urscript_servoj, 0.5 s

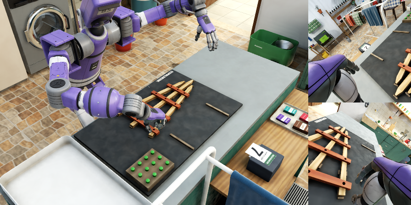R joints 126 40 -94 76 121 -62 -48, 599 -123 85, 0 2 -100, 24 97 2, 26, tips 15 27 124, 24 68 126, 6 67 125, -10 40 66. L joints 122 85 -60 106 94 -82 8, 472 387 229, 0 0 -100, -97 25 0, 96, tips 15 12 123, 21 -106 124, 4 -106 125, -13 -107 122. Torso joints 342. Base. Camera 1214 -783 1007, -52 55 -65, 73 68 0
servoj([2.2030, 0.7058, -1.6440, 1.3204, 2.1105, -1.0818, -0.8428]) # right
rq_move(187) # right
set_thumb([0.015, 0.027, 0.124]) # right
set_index([0.024, 0.068, 0.126]) # right
set_middle([0.006, 0.067, 0.125]) # right
set_ring([-0.010, 0.040, 0.066]) # right
servoj([2.1380, 1.4813, -1.0453, 1.8502, 1.6339, -1.4379, 0.1418]) # left
rq_move(0) # left
set_thumb([0.015, 0.012, 0.123]) # left
set_index([0.021, -0.106, 0.124]) # left
set_middle([0.004, -0.106, 0.125]) # left
set_ring([-0.013, -0.107, 0.122]) # left
set_torso([0.342])
set_base([0.000, 0.000, 0.0000])

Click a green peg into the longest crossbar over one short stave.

servoj([2.2022, 0.6694, -1.6543, 1.0468, 2.1584, -1.1488, -0.9656]) # right
set_middle([0.006, 0.068, 0.125]) # right
servoj([2.1401, 1.4800, -1.0438, 1.8493, 1.6342, -1.4410, 0.1422]) # left
